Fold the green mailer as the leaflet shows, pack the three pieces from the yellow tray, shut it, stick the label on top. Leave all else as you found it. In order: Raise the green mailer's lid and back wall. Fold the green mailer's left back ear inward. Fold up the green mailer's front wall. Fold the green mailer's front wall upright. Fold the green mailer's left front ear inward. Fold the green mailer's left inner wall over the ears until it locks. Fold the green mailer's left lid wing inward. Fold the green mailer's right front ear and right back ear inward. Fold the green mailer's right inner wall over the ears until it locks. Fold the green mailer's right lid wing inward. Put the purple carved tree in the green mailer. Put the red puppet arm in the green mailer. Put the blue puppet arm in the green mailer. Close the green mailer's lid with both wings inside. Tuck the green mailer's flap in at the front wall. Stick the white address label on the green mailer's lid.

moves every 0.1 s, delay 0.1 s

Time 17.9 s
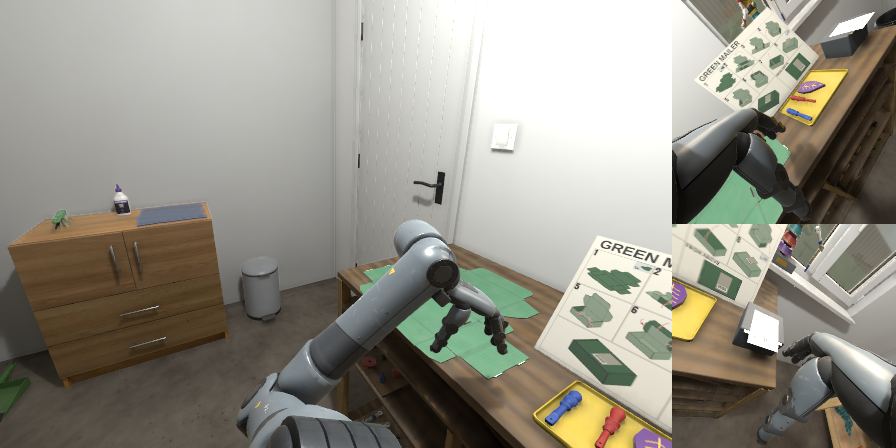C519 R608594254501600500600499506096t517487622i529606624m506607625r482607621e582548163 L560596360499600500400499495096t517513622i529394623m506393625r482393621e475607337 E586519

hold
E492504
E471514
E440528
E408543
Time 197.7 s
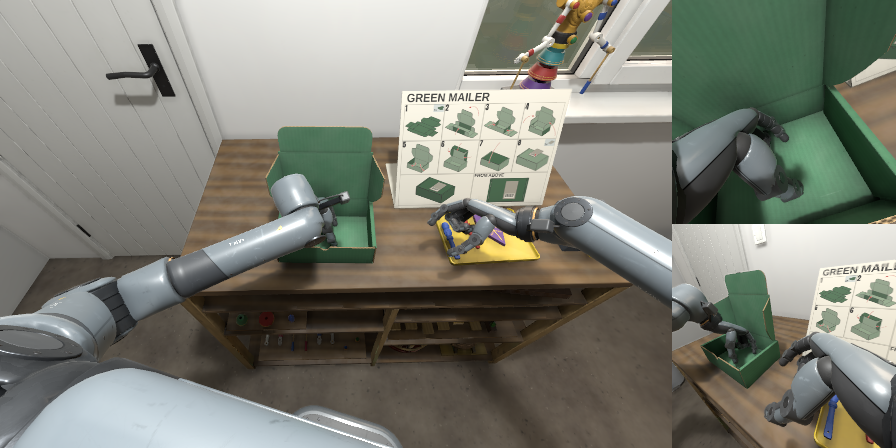C552 R557625342433573487473492596039t517509624i527584625m506544575r487540566e621572242 L498651363532592479508476403040t517491624i527414625m506456575r487459567e412603294 E515552

Li501485499
R504502507502496497500 L498508502t500497500i500502501
R511502512507491494500 L498498503i499505501e499496507
R515502514510488493500 L496487502498500501500t500498500i499507500e494493505
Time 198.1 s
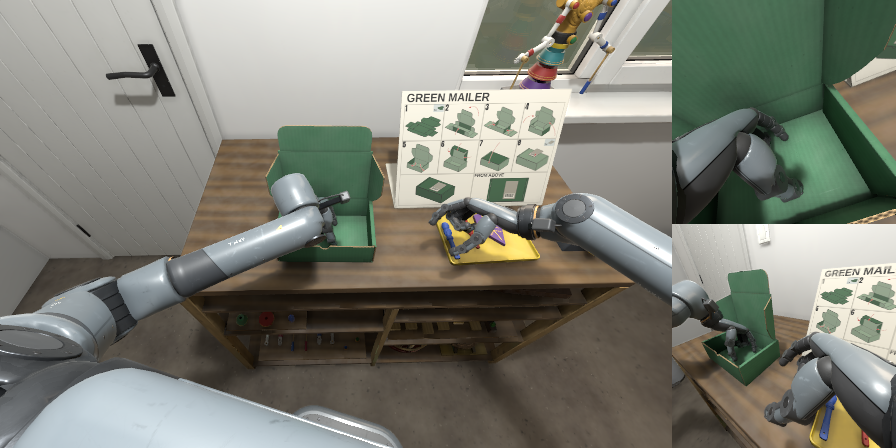C552 R558625343436575486468490594039t517509624i527584625m506544575r487540566e621572243 L498650363532592478508475404039t517490624i527413625m506456575r487459567e412603294 E515552

R516501512511486493500 L495477498503501499500t500499500i500504500
R516499510511486493500 L490475491508503497500t500499500i500504500
R517500509511487493500 L483480486513505496500t500499500i500504500
R516501511511487493500 L479482485514506494500t500498500
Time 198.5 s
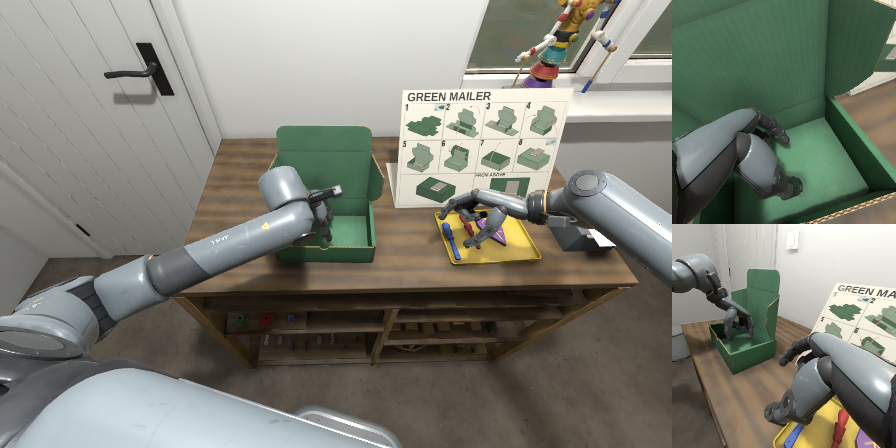C552 R567625348448585488446479582039t517509624i527584625m506544575r487540566e618576248 L493641360534593487503485401033t517488624i526421625m506456575r487459567e403600289 E515552

R516502511511486492500 L476484486513506492500t500497500
R516502511511487492500 L475486489508506489500t500497500
R516501510511487493500 L475488491501505485500t500496499i500506499m500500499
R517501511511487493500 L474490493497504483500t500501500i500501500m500499500
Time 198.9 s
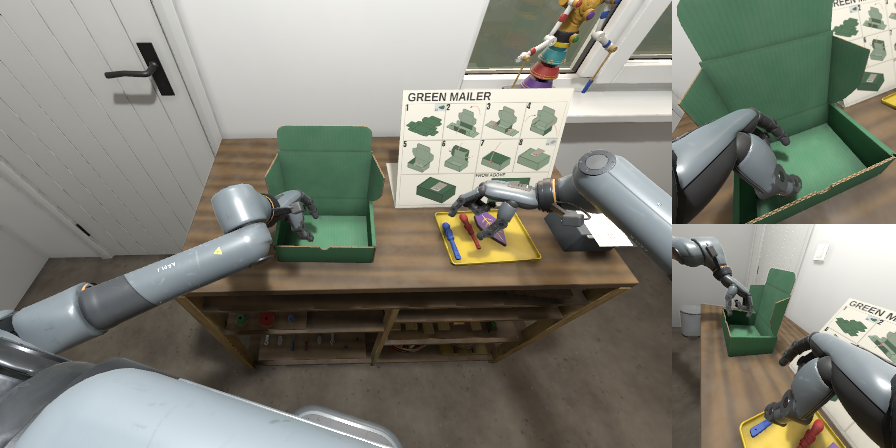C552 R575626353461592494429474565039t517509624i527584625m506544575r487540566e615577255 L483634355549587494494496400028t517485624i526424625m506456575r487459567e389592274 E515552

R516502511511487493500 L475491494496503483500t499500500i500499500m500499500e474466481
R516502510510487493500 L472491496495503483500m500500501
R517501510510487492500 L469490496494503484500t500499500m500501500
R514501508509489494500 L470490498494502487500
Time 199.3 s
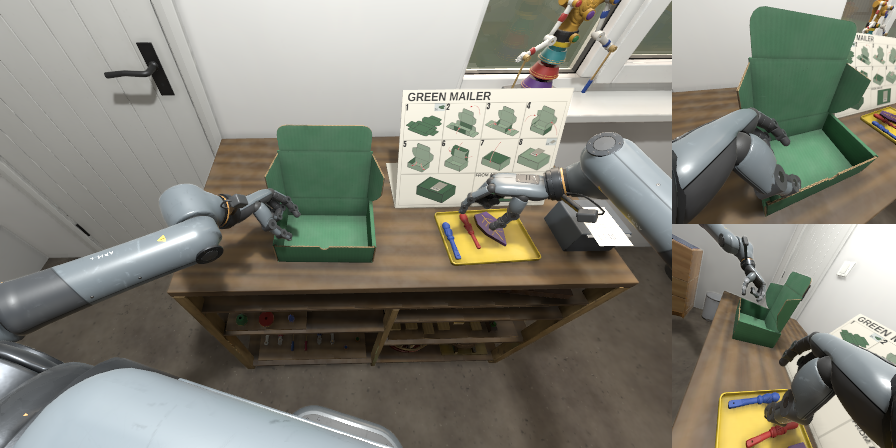C552 R582627357470595501416473547039t517509624i527584625m506544575r487540566e612577260 L473630353567573486488492401029t516485624i526423625m506456575r487459567e380579269 E515552

R510501506507492496500 L473491501495501491500e491446509
R508502505506493496500 L475492502496500494500e496471500
R508501505505493496500 L477493501496501494500
R509501506506492496500 L472490505495503494500
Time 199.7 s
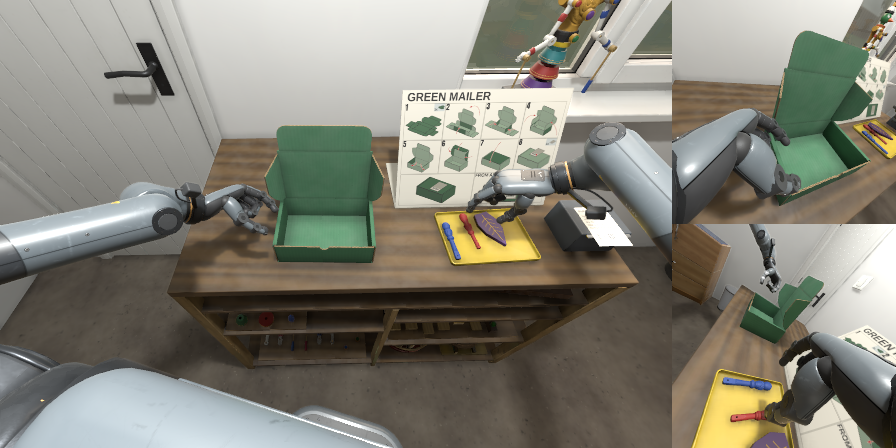C552 R587628361477597508408476531039t517509624i527584625m506544575r487540566e609576266 L460625354576562480486486402028t517485624i526423625m506457575r487459567e375559268 E515552

R513501508509490494500 L463484514494505495500
R516502509511488493500 L462481525494508496500
R517502510511487493500 L470481537495509497500
R518503511510487493500 L482484543496508498500
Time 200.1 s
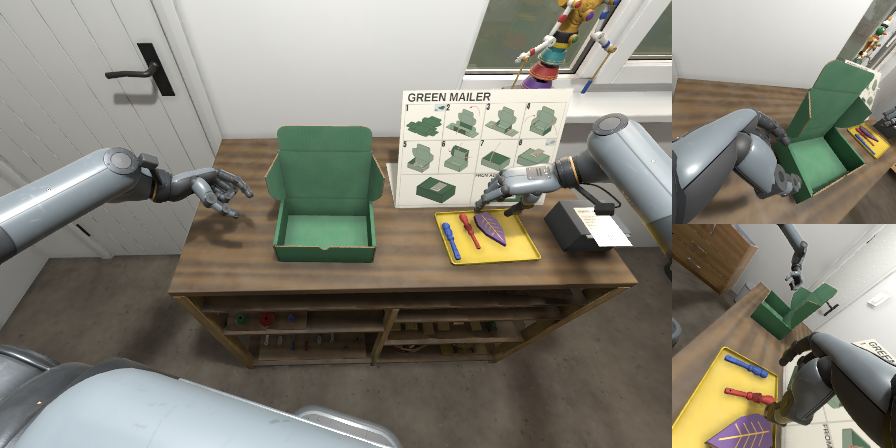C552 R593628364483597518403481514039t517509624i527584625m506544575r487540566e607574270 L447618362577556470477481405028t517485624i526423625m506457575r487459567e377568268 E515552

R517503511510487493500 L495490543497506498500
R515502509510487493500 L501493537498504498500
R513501507509489494500 L503495527499503499500
R509500504506493496500 L502497517
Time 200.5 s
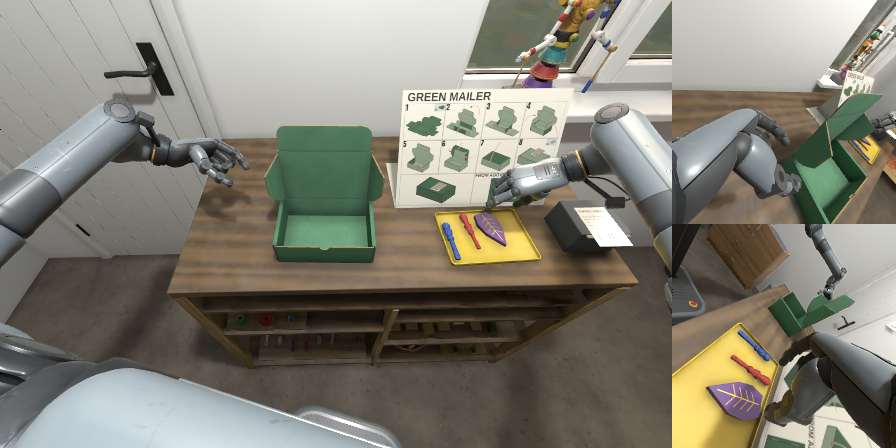C552 R601629369489594531401491491039t517509624i527584625m506544575r487540566e600570279 L445614380576552460467478408028t517485624i526423625m506457575r487459567e386576288 E515552

L501499507500500500500
hold
hold
hold
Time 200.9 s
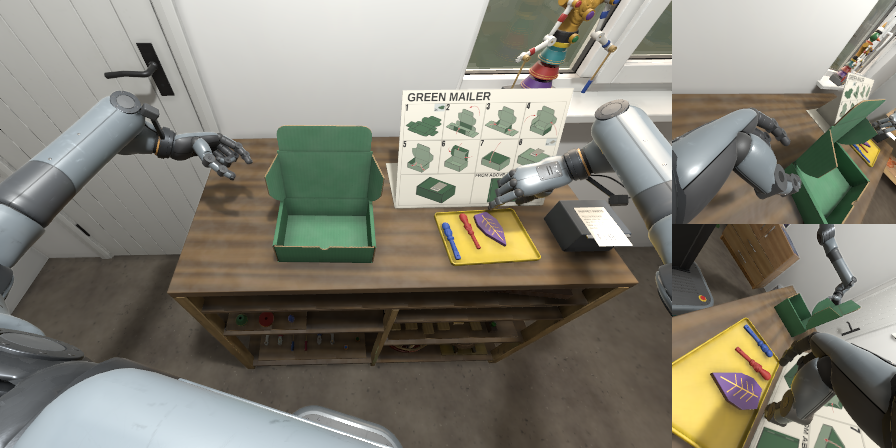C552 R602629370490594533401493488039t517509624i527584625m506544575r487540566e599569280 L445613382576551460467477409028t517485624i526423625m506457575r487459567e388577290 E515552

hold
R501499499 L499499500
R501498498 L499499499
hold
hold
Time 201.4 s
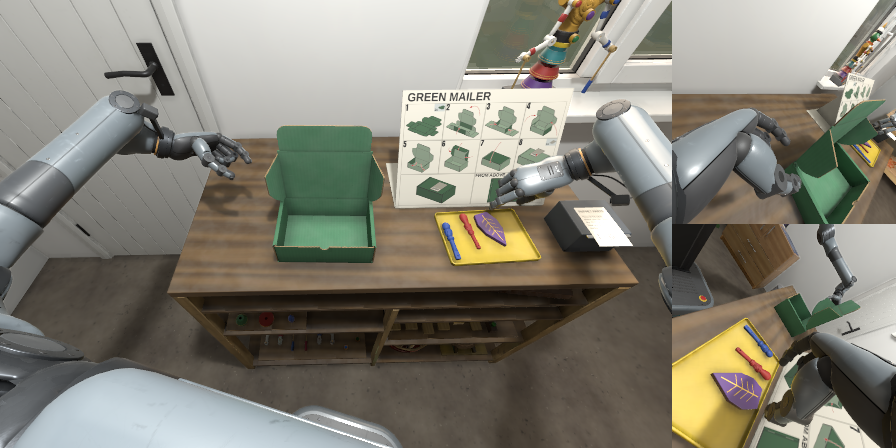C552 R602628369490594533401493488039t517509624i527584625m506544575r487540566e600569279 L445613381576552460467477408028t517485624i526423625m506457575r487459567e388576290 E515552

hold
hold
Rt500499500i500501500
Rt500494500i501507501
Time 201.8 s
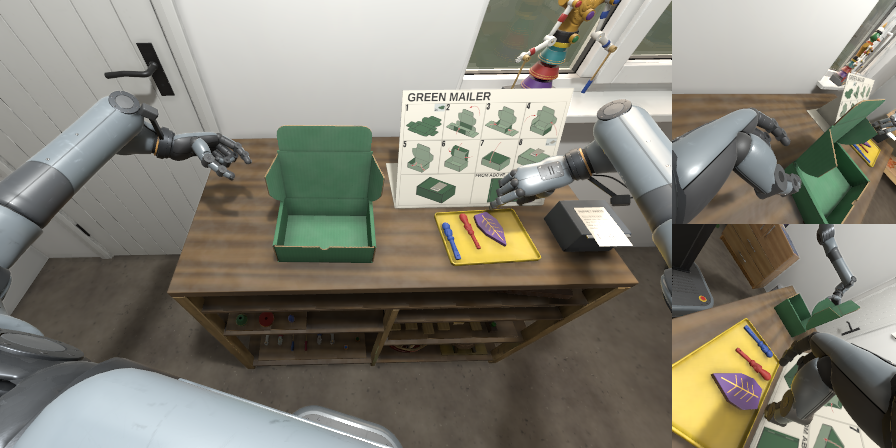C552 R602628369490594533401493489039t517509624i527585625m506544575r487540566e600569279 L445613381576552460467477408028t517485624i526423625m506457575r487459567e388576290 E515552

Rt500486500i501514501
Rt500482499i502517499
Rt500485498i501512498
hold
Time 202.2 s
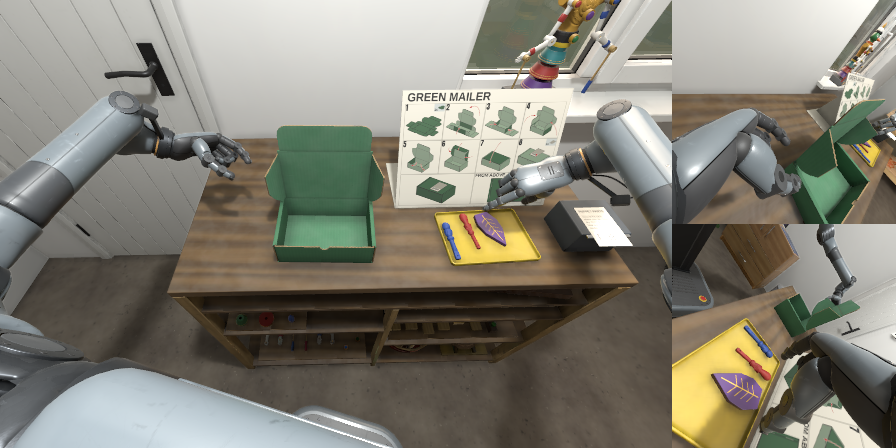C552 R602628369490594533401493488067t517490623i529603624m506544575r487540566e600569279 L445613381576552460467478408028t517485624i526423625m506457575r487459567e388576290 E515552

hold
hold
R500500500500501500500
R500501500500507499500t500505501i499494501
R500502500500513499500t500511501i499489501e521509475
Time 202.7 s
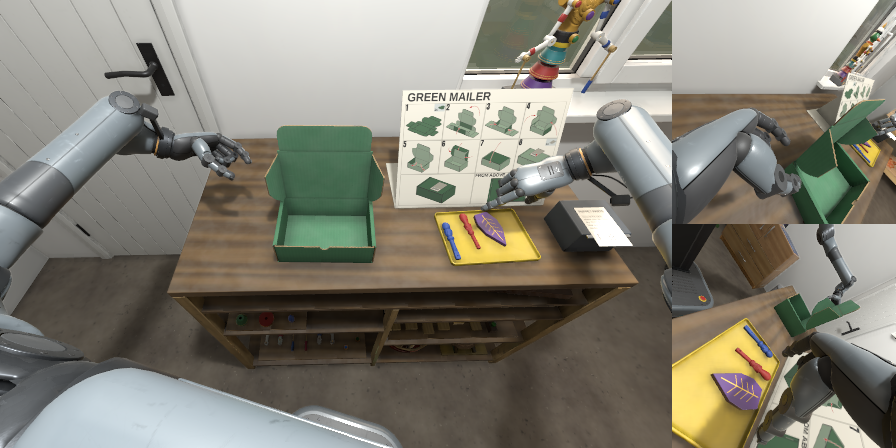C552 R602628369491594533401493491070t517488622i529605624m506544575r487540566e602571277 L445613381576552460467478408028t517485624i526423625m506457575r487459567e388576290 E515552

R500503499500517500500t500511501i499489500
R499503499500518500500t500511499i499488495
R499502499501518500500t500510495i499491493
R499502500501518500500t500507494i500494493
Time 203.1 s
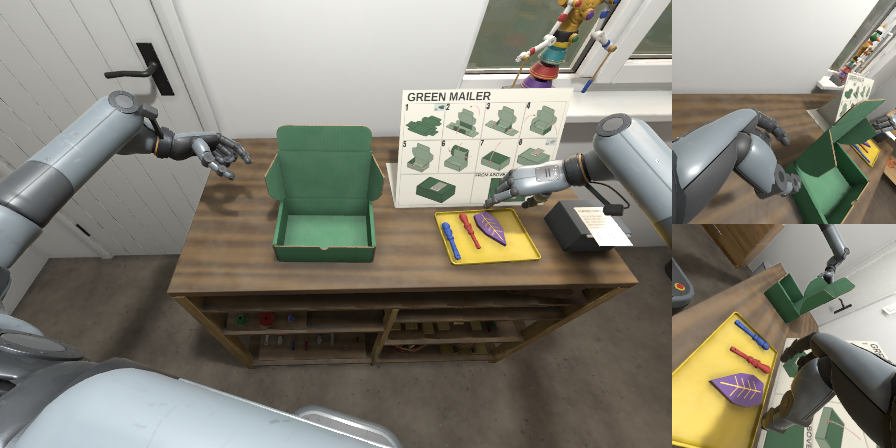C552 R602629369500594534401494516047t517502623i527587622m506544575r487540566e610574265 L445613382576552460467478408028t517485624i526423625m506457575r487459567e387576290 E515552

R499503500500518500500t500504495i500499499
R499503500500518500500t500508500i499492499m500500499r500500499
R500502500500519500500t500501498i500500499m500500501r500500501e510498483
R500503500500519500500t500504500i500496499m500500499r500500499
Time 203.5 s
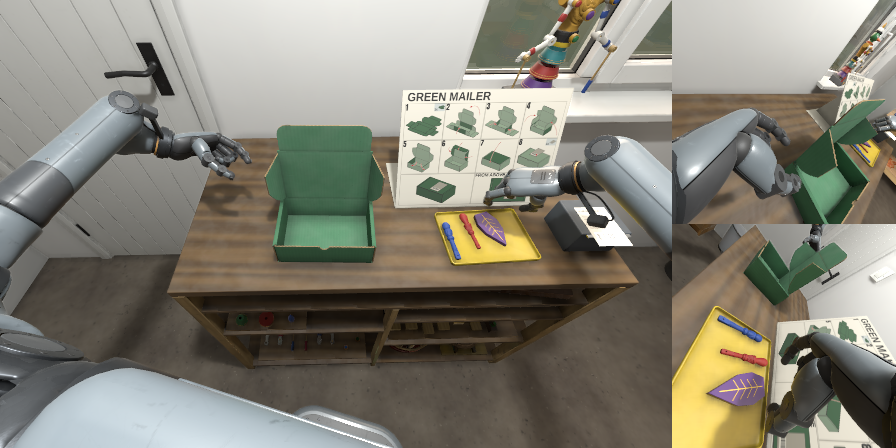C552 R602631369509594533410494543034t517511618i527580618m506544574r487540566e614575257 L445613381576552460467478408028t517485624i526423625m506457575r487459567e388576290 E515552

R500503500500518500500t500509499i499492499m500500497r500500497
R499503500500518500500t500497499i500503500m500500501r500500501
R500502500500519499500m500500502r500500502
R499503500500519499500m500500502r500500502
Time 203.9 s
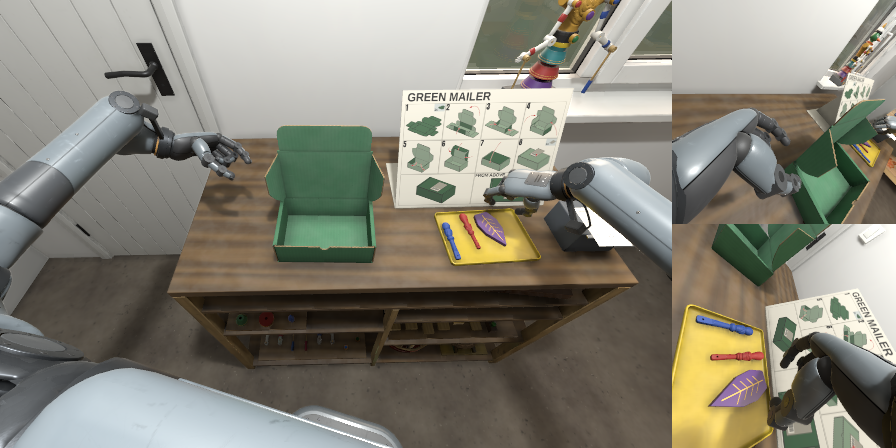C552 R602632369518594528425494566032t517513617i527580617m506544574r487540566e617575253 L445613381576552460467478408028t517485624i526423625m506457575r487459567e388576290 E515552

R499503500501518500500
R499503500501518500500
R500503500500519500500
R500503501500519500500
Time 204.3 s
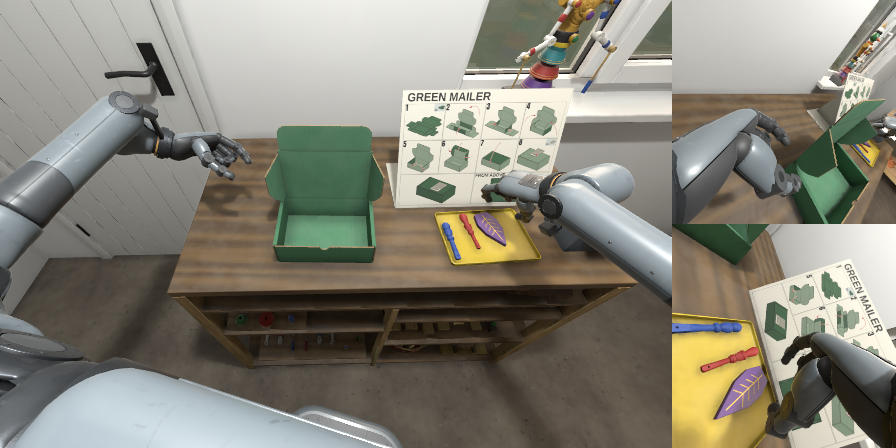C552 R602633369525594523446494584039t517508616i527584617m506544575r487540567e616578250 L445613382576552460467478408028t517485624i526423625m506457575r487459567e388576290 E515552

R500503501500519500500
R500502501500519499500
R499503500500518499500
R499503500500518500500
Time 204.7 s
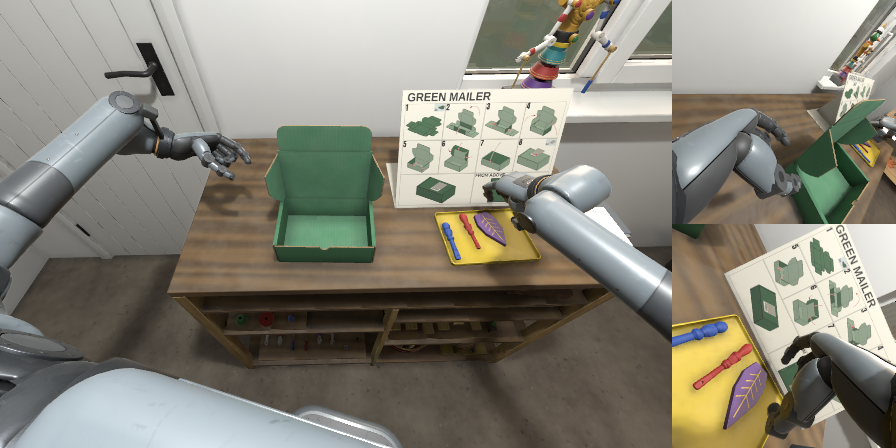C552 R602635369530594514473494596039t517508616i527584617m506544575r487540567e612585251 L445613381576552460467478408028t517485624i526423625m506457575r487459567e388576290 E515552

R500503500500518500500
R500503501500518499500
R500503501500519499500
R500502501500518499500
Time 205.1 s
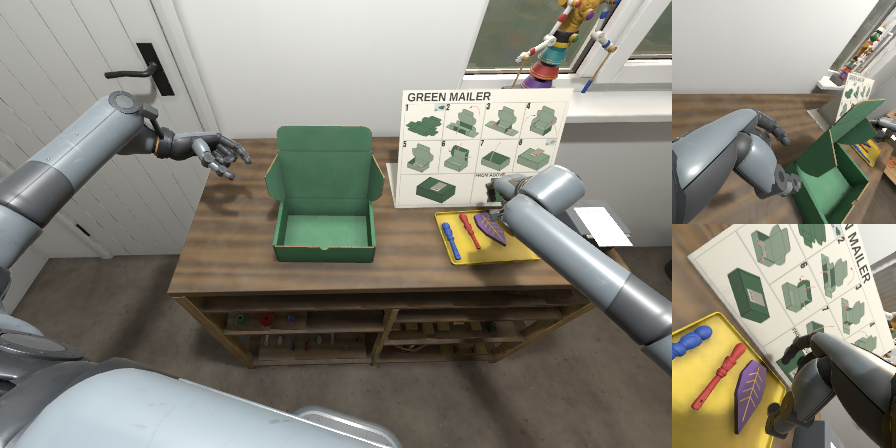C552 R602636369533594505500495600039t517508616i527584617m506544575r487540567e607590255 L445613382576552460467478408028t517485624i526423625m506457575r487459567e388576290 E515552

R500503500500518499500
R500503500500518500500e489504513
R500503501499518500500
R500502501499518499500
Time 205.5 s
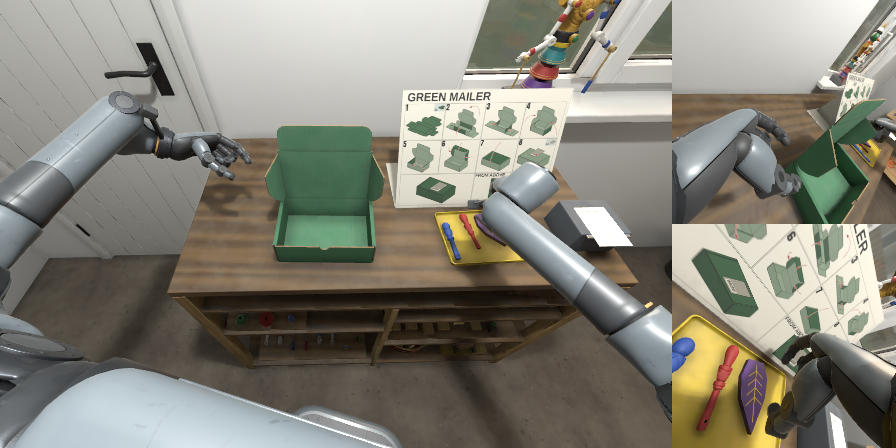C552 R602637369533594496528495596039t517508616i527584617m506544575r487540567e602592260 L445613382576552460467478408028t517485624i526423625m506457575r487459567e388576290 E515552

R500503500500518499500
R500502500500518500500
R500502501500518500500
R500503501500518499500
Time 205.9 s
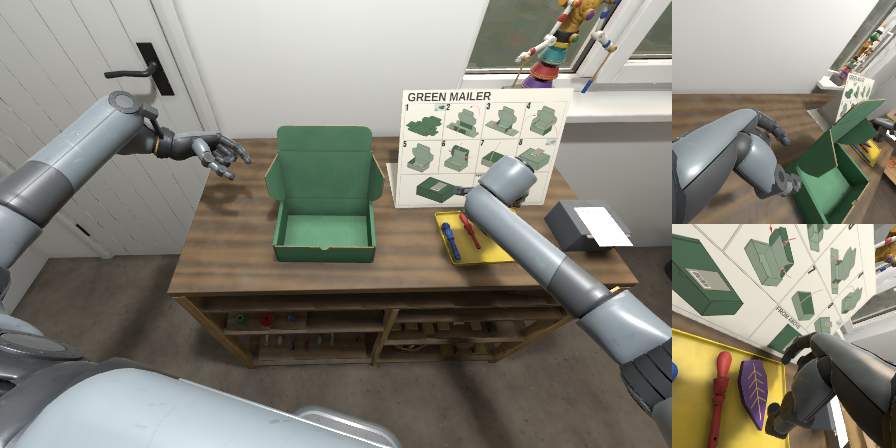C552 R602638369531594487551495586039t517508616i527584617m506544575r487540567e597594265 L445613381576552460467478408028t517485624i526423625m506457575r487459567e388576290 E515552

R500503500499518499500
R500503500499518500500
R500502501500518500500
R501503500500518499500
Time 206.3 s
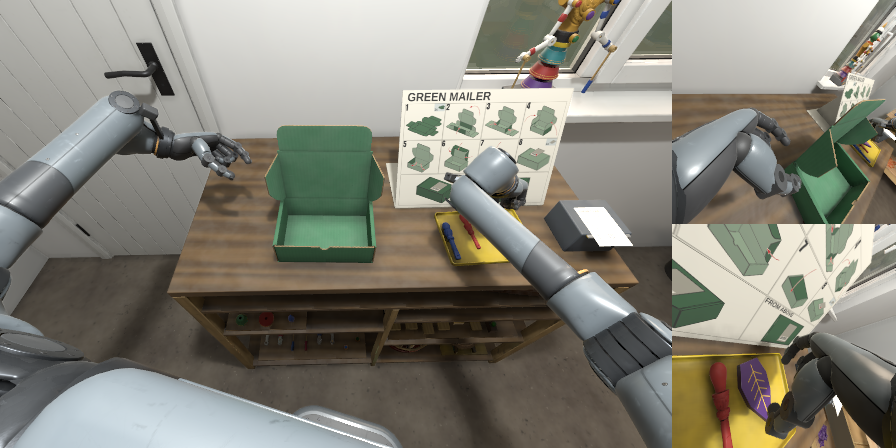C552 R602640369525594477575496566039t517508616i527584617m506544575r487540567e587593274 L445613381576552460467478408028t517485624i526423625m506457575r487459567e388576290 E515552

R501503500500518499500
R501502500500518500500
R500502500500518500500
R500503500500518499500
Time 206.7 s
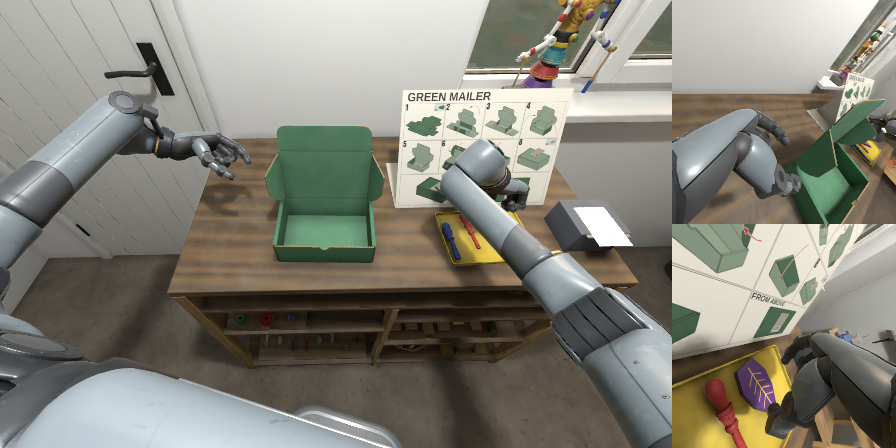C552 R603641369518594471590496543039t517508616i527584617m506544575r487540567e579590282 L445613381576552460467478408028t517485624i526423625m506457575r487459567e388576290 E515552

R501503501499517499500
R501502501500514500500
R500500500500508500500
hold
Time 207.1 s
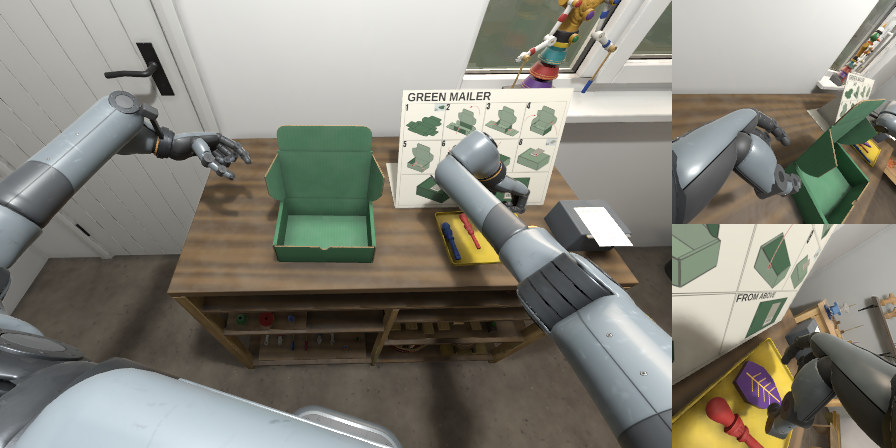C552 R603642369511594468598495520039t517508616i527584617m506544575r487540567e569584289 L445613381576552460467477408028t517485624i526423625m506457575r487459567e388576290 E515552

hold
hold
hold
hold
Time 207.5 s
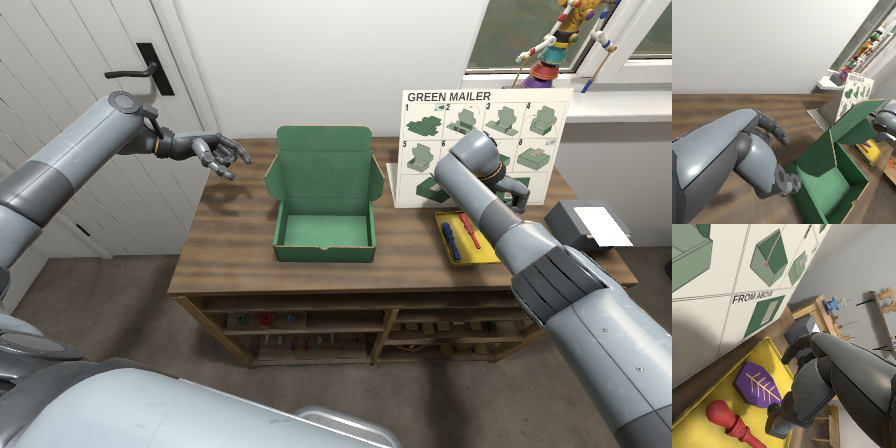C552 R603642369511594467598495520039t517508616i527584617m506544575r487540567e569584289 L445613381576552460467478408028t517485624i526423625m506457575r487459567e388576290 E515552

R500507496501502500500
R500514493501503500500
R500517495500502500500
R499518499
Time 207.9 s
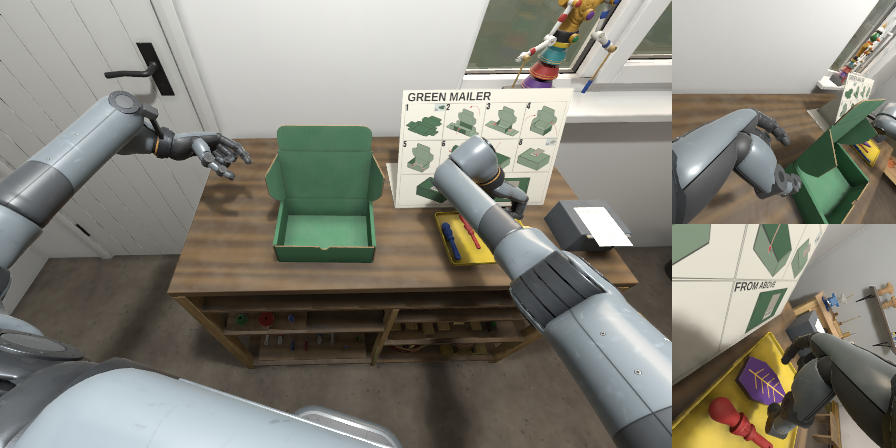C552 R603647367510594467598495517039t517508616i527584617m506544575r487540567e568585289 L445613382576552460467478408028t517485624i526423625m506457575r487459567e387576290 E515552

R498516500
R500511500e487494505
R501506500e492495503
hold
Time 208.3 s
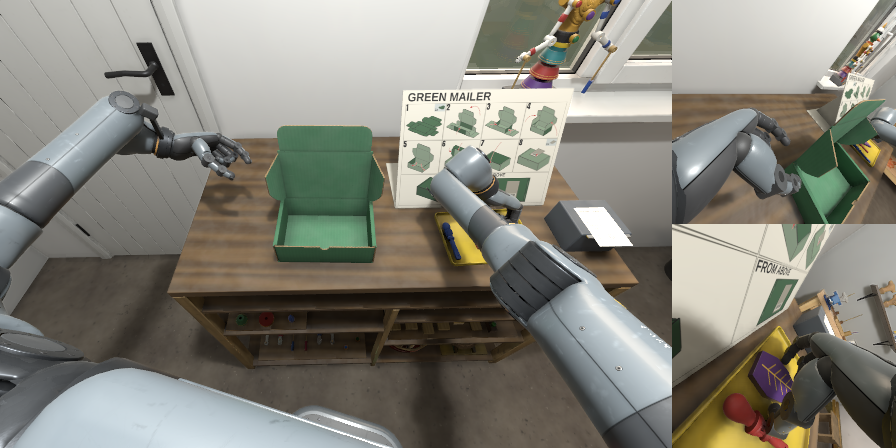C552 R603651367510594467598495517039t517508616i527584617m506544575r487540567e562582291 L445613382576551460467478408028t517485624i526423625m506457575r487459567e388576290 E515552

hold
Rt501500500
Rt501503496i500497496
R501504499t501505493i500495493
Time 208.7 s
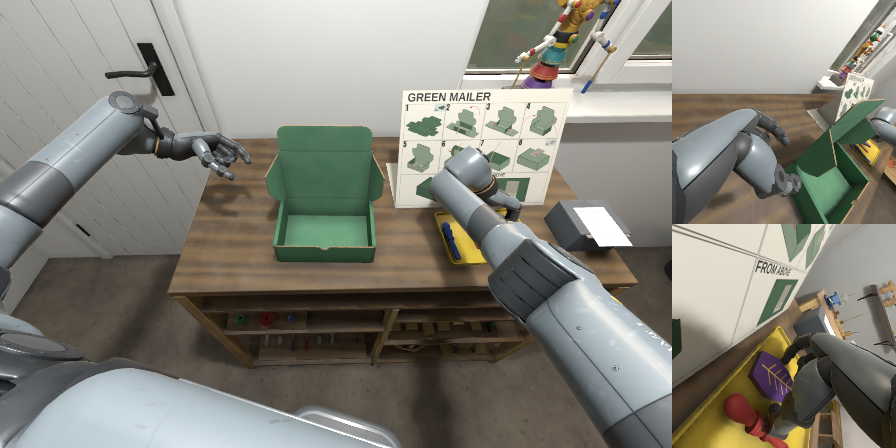C552 R603652367510594468598495517038t517509615i527583616m506544575r487540567e562582291 L445613382576552460467478408028t517485624i526423625m506457575r487459567e388576290 E515552

R501504499t501505493i500495493
R500503499t500505496i500495496e504502499
R500503498t500502501i500498501
R501503498t500504502i499495501m500500498r500500498
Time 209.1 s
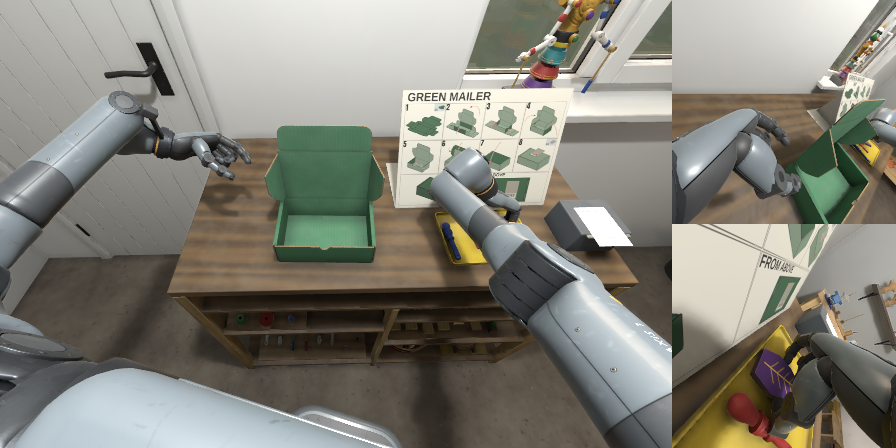C552 R603653367510594468598495517031t517514609i527580610m506544575r487540567e562582291 L445613382576551460467478408028t517485624i526423625m506457575r487459567e388576290 E515552

Rt501507501i499491500m500500497r500500497
R500503499t501509500m500500497r500500497
R500503499t502509498i500492498m500500497r500500497
Rm500500497r500500497
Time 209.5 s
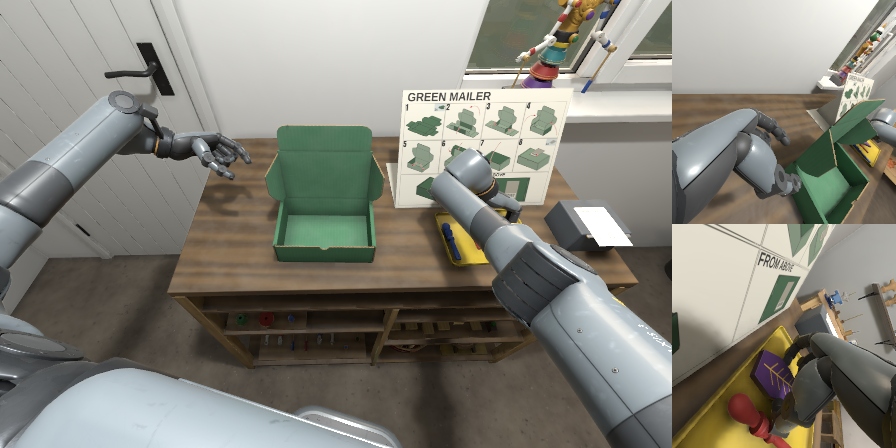C552 R603653367510594468599495517031t516514611i527578611m506544572r487540563e563583291 L445613382576552460467478408028t517485624i526423625m506457575r487459567e388576290 E515552

Rt502508499m500500497r500500497
Rm500500497r500500497
hold
Rm500500497r500501497
hold
